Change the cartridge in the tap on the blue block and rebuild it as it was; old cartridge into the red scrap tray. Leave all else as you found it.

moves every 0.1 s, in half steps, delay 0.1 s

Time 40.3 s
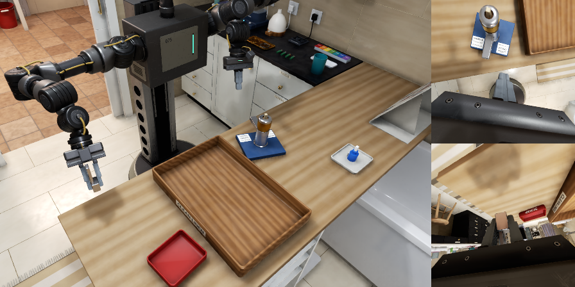C542 R420688402532576443587499548022e347643478 L534666519510595469405500470000e562591591

B564500500
B560500500
B554500500
B545500500
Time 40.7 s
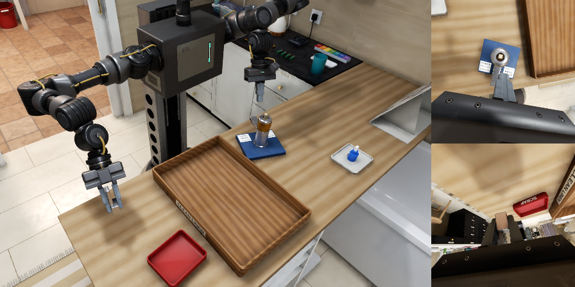C542 R441688381532576444587499548022e370643455 L556667498510595469405500470000e585591568

B535500500
B523500500
B511500500
hold
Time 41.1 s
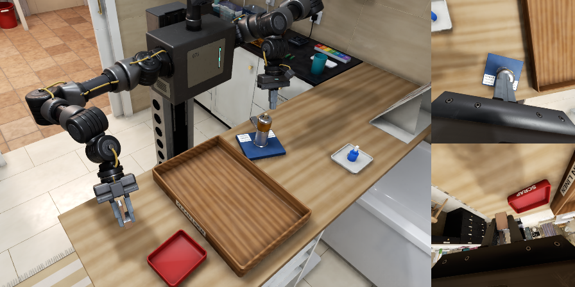C542 R449688373532576444587499548022e377643447 L564667490509595469405500470000e592591560

hold
hold
hold
hold
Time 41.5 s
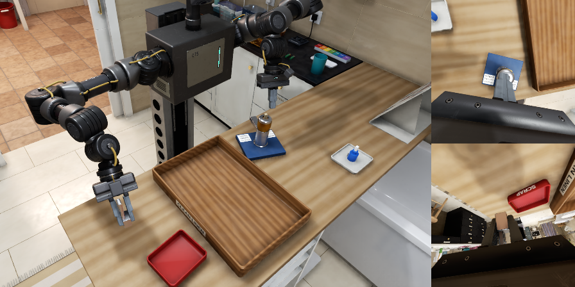C542 R448688374532576443587499548022e377643448 L563667490510595469405500470000e592591560

hold
hold
R499504501500506500500
R499514501500512500500
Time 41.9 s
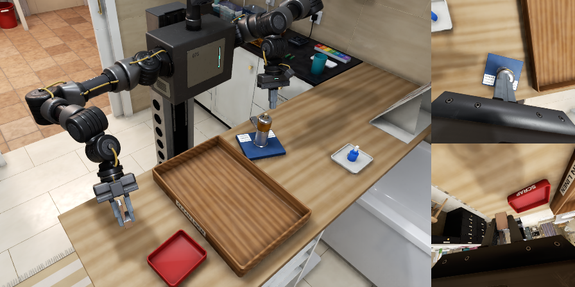C542 R448688374531576443588499547022e377643447 L563666490510595469405500470000e592591560

R497528503500522500500
R493540505500532500500
R492554506499538501500
R490564505499540501500
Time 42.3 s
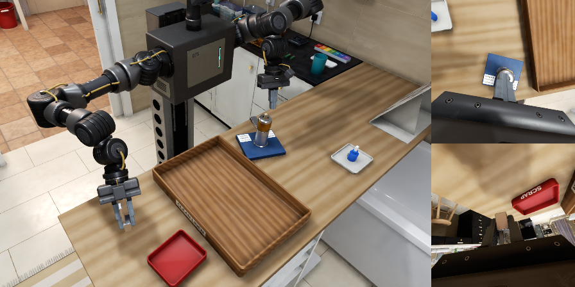C542 R447696374520576438595499530022e380645445 L563667490510595469405500470000e592591560

R493570505500532500500
R495568503500524500500
R497562503500514500500
R499550501
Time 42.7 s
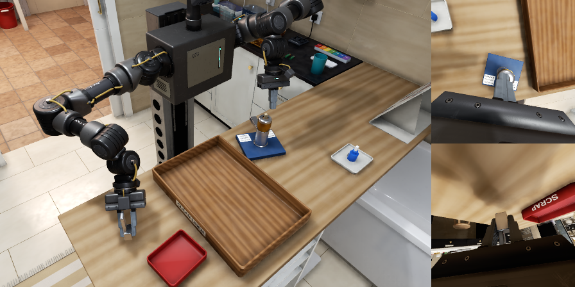C542 R446709375508576435599500512022e384649442 L563667490510595469405500470000e592591560

R499534501
R500520500
R500514500
R501512501
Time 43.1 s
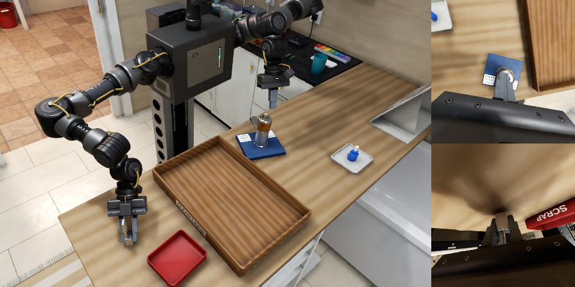C542 R446714375508576435599500512022e384650442 L563667490510595469405500470000e592591560

hold
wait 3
R500500500
R500502500
hold
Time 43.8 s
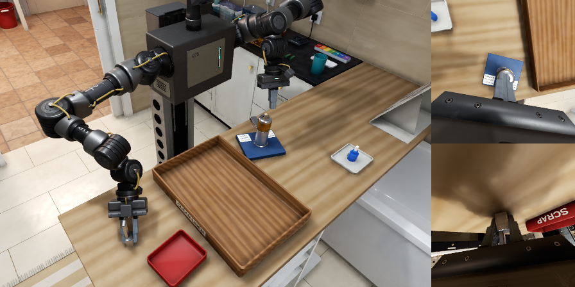C542 R446716375508576435599500512022e384651442 L563667490510595469405500470000e592591560

R499504501
hold
R500500500
hold
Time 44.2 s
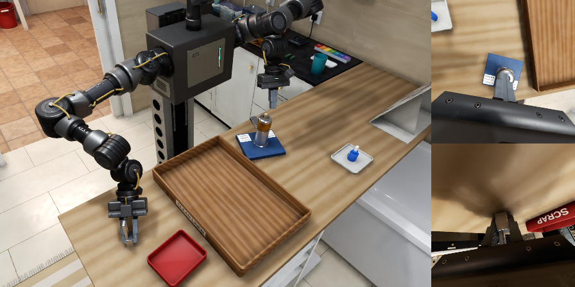C542 R446716375508576435599500512022e384651442 L563667491510595469405500470000e592591560

hold
hold
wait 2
R500500500500500500528
hold
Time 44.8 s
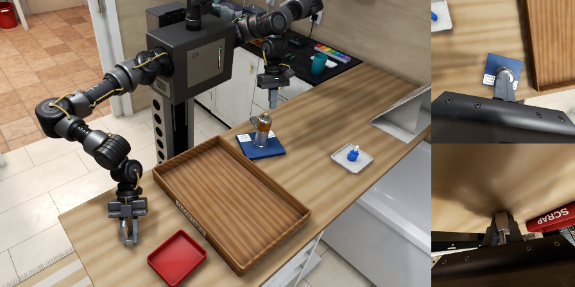C542 R446716375508576435599500512022e384651442 L563667490510595469405500470000e592591560

hold
hold
hold
hold
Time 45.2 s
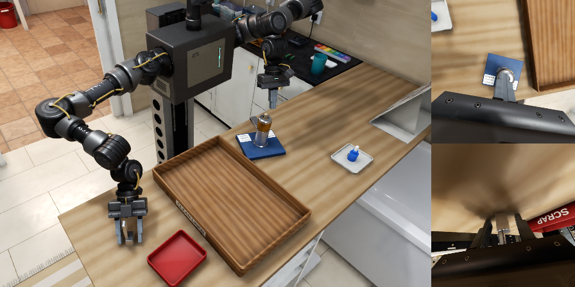C542 R446716375508576436599500512050e384651442 L563667490510595469405500470000e592591560

R499500501500500500512
R499498504
R499494507497500500500
R499486516494500500500
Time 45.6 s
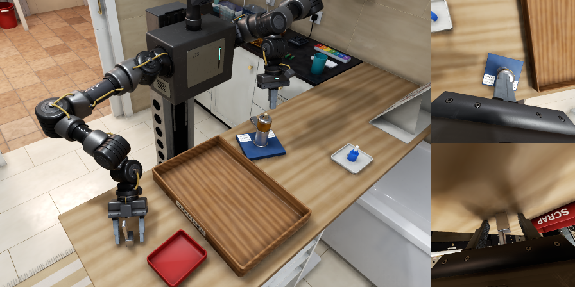C542 R446716375508576435599500512062e383650443 L563667490510595469405500470000e592591560

R497482524493500499500
R496476531490500499500
R495472539490500499500
R496472537490496499500
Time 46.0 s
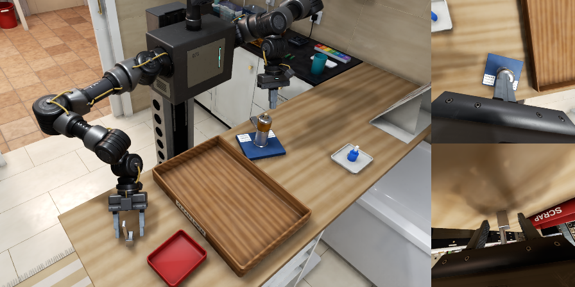C542 R445712380508572431599500512062e380648445 L563667490510595469405500470000e592591560

R493476532491492498500
R491484522494484500500
R488490513497476500500
R486494504499466499500
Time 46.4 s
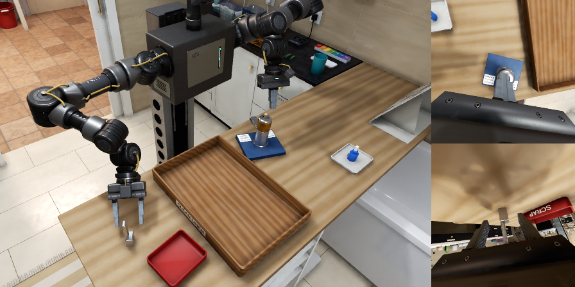C542 R444708386514569429598500519062e374642451 L563667490510595469405500470000e592591560

R484496497499456499500
R483498493500448500500
R482498490500444500500
R482498487499442499500
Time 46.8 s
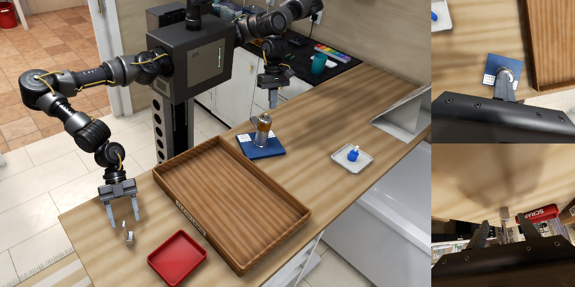C542 R441707385534569436588500547062e367633460 L563667490510595469405500470000e592591560

R482498487499440499500
R484500485500442500500
R485500484500442500500
R489500482500442500500
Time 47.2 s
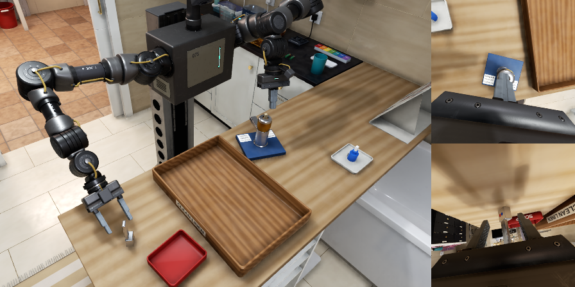C542 R438707382556568453564501577062e366632461 L563667490510595469405500470000e592591560

R490500481500442500500
R493500481500442500500
R493500481501442501500
R496500486500456500500
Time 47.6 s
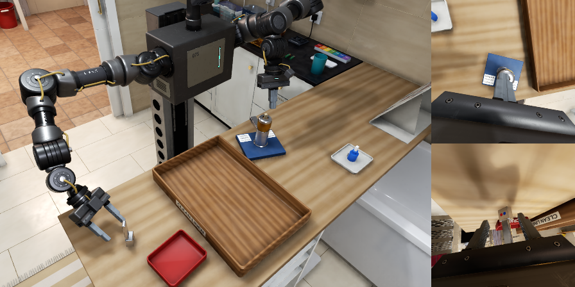C542 R436707378569569478529501596062e373638452 L563667490510595469405500470000e592591560

R501500493501474499500
R498500493500486500500
R497500492499488501500
R498504496500486500500e550552459
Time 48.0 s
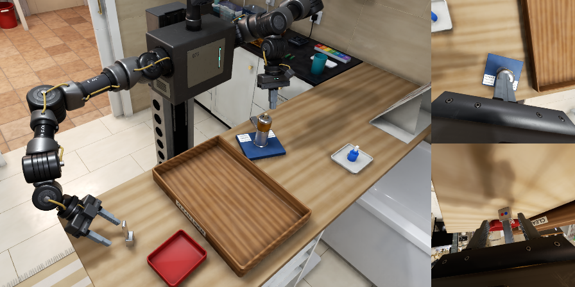C542 R435707376572568491511501599062e379647446 L563667490510595469405500470000e592591560

R501508499503486500500
R506502500503484500500e569514449
R510502504503484500500
R507496501500486500500e556480464
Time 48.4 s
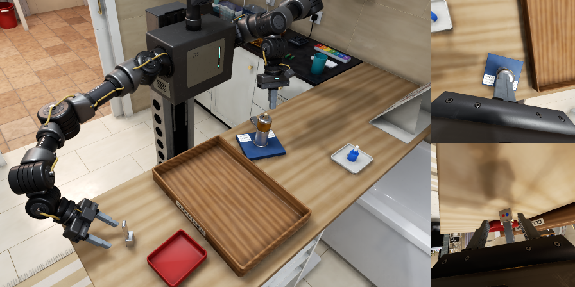C542 R435708376574568499502500600062e391652437 L563667490510595469405500470000e592591560

R504496498499488501500e549472469
R500502497501488501500e554470470
R497500495501488501500e563472468
R494496492499490501500
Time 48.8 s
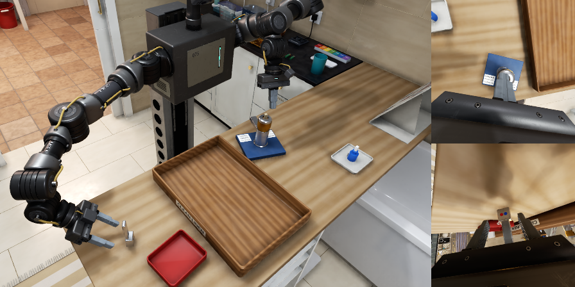C542 R436708375574567505494499600062e402647431 L563667491510595469405500470000e592591560

R494492492497490503500
R496500499
hold
hold
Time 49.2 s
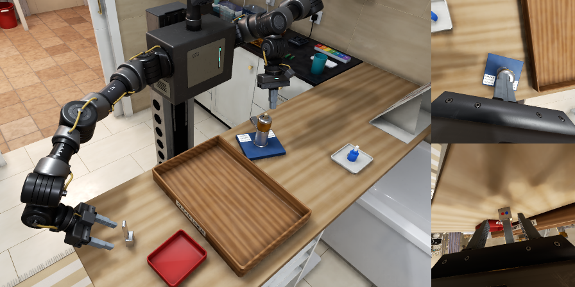C542 R435707374573568509488500599062e406644430 L563667490510595469405500470000e592591560

hold
hold
R517504505500498500494e489502503
R535510509e474510511
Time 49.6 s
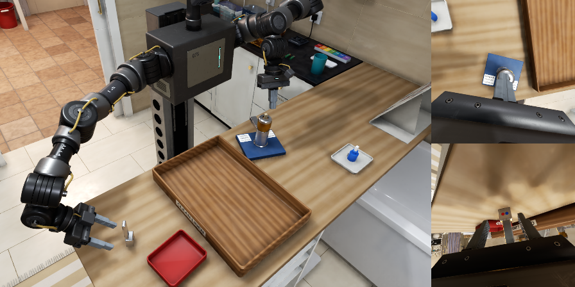C542 R435707374573568509488500599062e406644430 L563667490510595469405500470000e592591560

R552518511e456518522
R554522511e450522523
R542522508e466518518
R520524504
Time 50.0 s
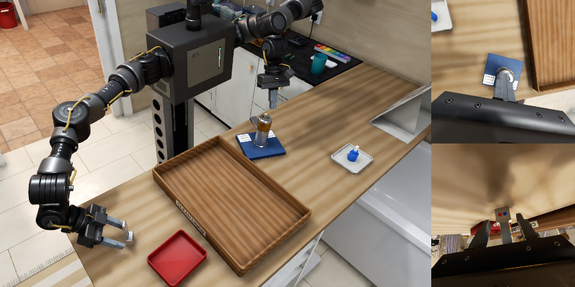C542 R445711376572568509487500599056e398648433 L563667490510595469405500470000e592591560

R507520501
R503514500
R500508500
hold
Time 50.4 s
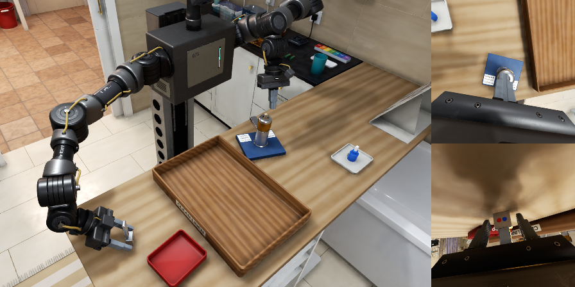C542 R447714377572568509487500599056e397649434 L563667490510595469405500470000e592591560

hold
R500498500500500500460
R500500500500500500460
R500500500500500500460
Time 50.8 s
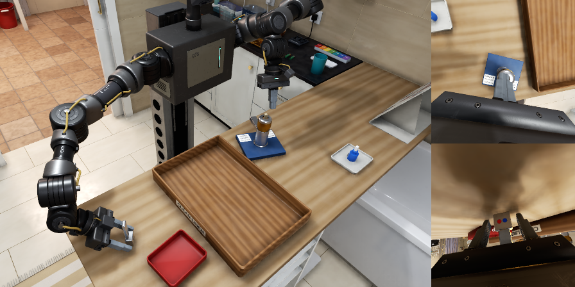C542 R447714377572568509487500599046e397649434 L563667490510595469405500470000e592591560

R500500500500500500460
R500498500500500500466
hold
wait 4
R500492500
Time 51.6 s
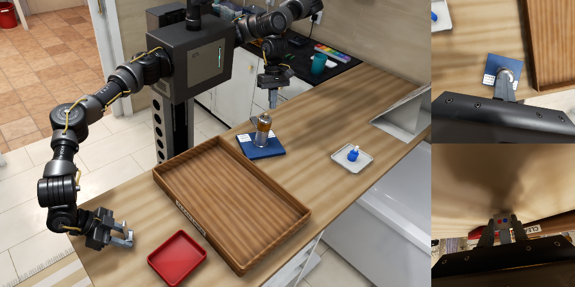C542 R447714377572568509487500599034e398649434 L563667490510595469405500470000e592591560

R500480500
R499462501497498500500
R500448503493496499500
R503446503483488498500
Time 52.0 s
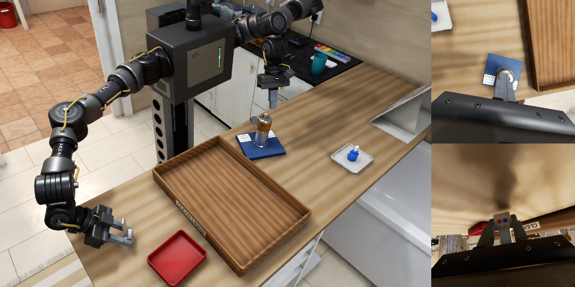C542 R447708377572568509486502599034e396647434 L563667490510595469405500470000e592591560

R506454502470480497500
R506472502454470497500
R506486502439462496500
R506496502422452497500
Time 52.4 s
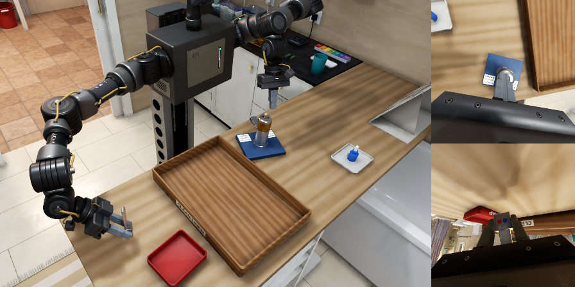C542 R448702377573569503469529590034e389645438 L563667490510595469405500470000e592591560

R509498502411446501500
R510496504401440506500
R512496505399438512500
R510498504398438516500
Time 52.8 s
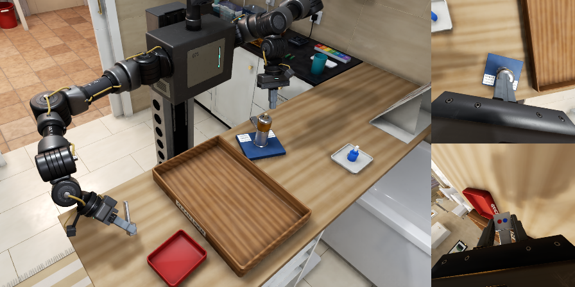C542 R450702378572568487440571538034e378646447 L563667490510595469405500470000e592591560

R510498504399438520500
R510498504398438524500
R510498504400440528500
R510502504405444531500e479504524
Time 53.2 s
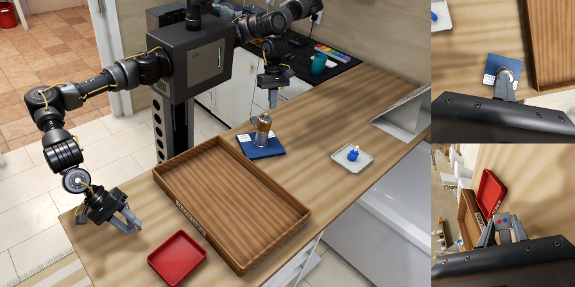C542 R452702378570565471429560462034e372646453 L563667490510595469405500470000e592591560

R507510504414450533500e483506519
R507524501428458530500e489506512
R506540502441466528500
R503552503457476521500
